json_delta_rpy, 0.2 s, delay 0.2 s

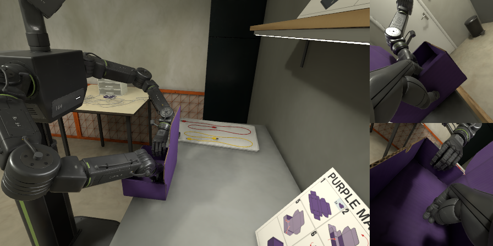R 465 -55 833, 1 10 -99, 17 98 10, 0, tips 11 51 97, 17 34 102, 4 34 101, -10 42 102, -23 44 92. L 436 106 857, -3 -26 -97, 10 96 -26, 4, tips 13 -33 103, 19 -50 105, 3 -49 104, -10 -51 101, -23 -51 91. Base. Camera 655 -718 1392, -10 91 -40, 99 12 3

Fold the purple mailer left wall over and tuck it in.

{"right": {"thumb": {"thumb_x": -1.2, "thumb_y": -8.6, "thumb_z": 3.6}, "index": {"index_x": 1.2, "index_y": 4.1, "index_z": 1.2}, "middle": {"middle_x": 0.1, "middle_y": 1.7, "middle_z": 0.7}}, "left": {"position": {"x": 0.6, "y": -0.3, "z": 0.0}, "grip": 0.00}}
